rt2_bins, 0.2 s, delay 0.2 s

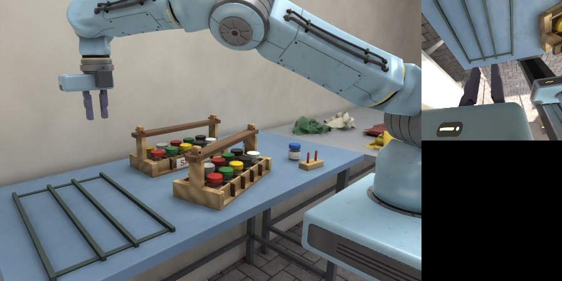R 577 427 263, -1 0 -100, -4 -100 0, 21. Base. Camera -93 696 383, 72 -64 -26, -67 -75 0

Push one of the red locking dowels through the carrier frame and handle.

0 113 109 129 127 133 105 180 128 128 128
